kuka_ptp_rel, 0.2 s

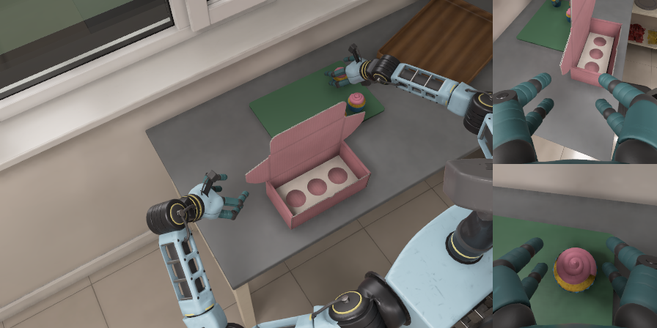R joints 68 44 -75 60 -119 33 -70, 740 -339 834, 76 6 -64, 8 -100 0, 74, tips 19 -45 131, 19 45 131, -19 44 131, -19 -45 131. L joints 43 60 -16 96 -68 91 -140, 493 255 1021, 16 -76 -63, -98 -21 0, 55, tips 19 36 131, 19 -36 131, -19 -36 131, -19 36 131. Torso joints 615. Base. Camera 4 474 2031, 45 -25 -86, -58 -82 -6

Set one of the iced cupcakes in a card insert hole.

R: PTP_REL {A1 0.02, A2 0.33, A3 0.02, A4 0.42, A5 -0.02, A6 0.12, A7 0.11}
R: GRIP(74.0)
